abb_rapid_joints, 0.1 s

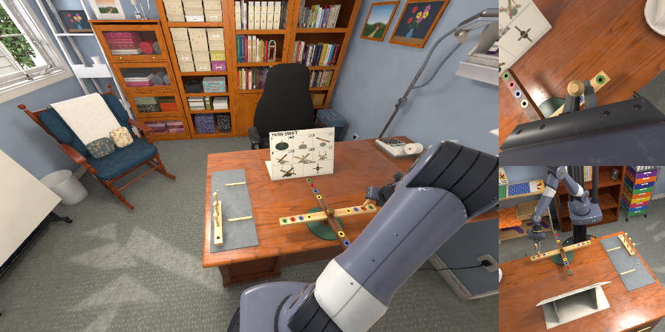R joints 51 43 85 40 28 116, 481 -405 934, 53 -17 -83, -32 -95 -1, 11. Torso joints 511. Base. Camera 25 150 1544, 74 -1 -67, -2 -100 0
MoveAbsJ [50.6,43.5,84.9,40.4,27.9,115.6], vmax, fine, tool0;
g_MoveTo 10.9;
Set_torso [511.2];
Set_base [0.0,0.0,0.0];

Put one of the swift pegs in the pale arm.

MoveAbsJ [50.9,44.7,84.1,41.8,27.0,114.2], vmax, fine, tool0;
g_MoveTo 0.0;
Set_base [-0.2,-0.1,0.0];
